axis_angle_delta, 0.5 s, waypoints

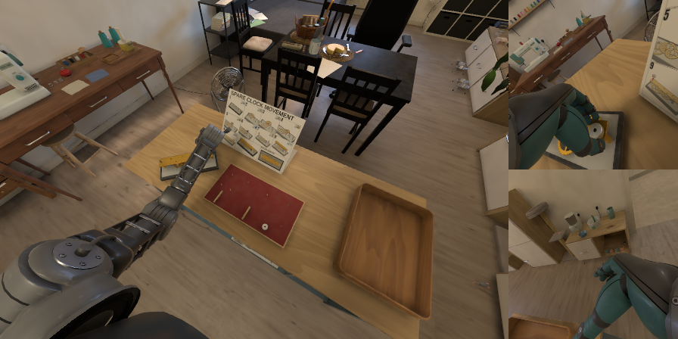R 254 -553 293, 78 25 -57, 9 -95 -29, 96, tips 15 -12 123, 21 106 124, 4 106 125, -13 107 122. L 515 542 93, 2 -1 -100, -6 -100 1, 33, tips 15 -23 124, 24 -71 125, 7 -71 125, -10 -40 66. Base. Head 36 59. Camera 215 40 787, 42 31 -85, 59 -81 0

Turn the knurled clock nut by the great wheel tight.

right position: 0.0 0.0 0.0; rotation: 0.66 0.07 0.75 0.1
left position: 0.2 -0.1 -0.1; rotation: 0.00 0.02 1.00 45.1; gripper: 3.3; thumb: 0.0 0.0 0.0; index: 0.0 0.1 0.0; middle: 0.0 0.0 0.0; ring: 0.0 -0.1 -0.1
base: 0.0 0.0 0.0
head: -0.1 0.0
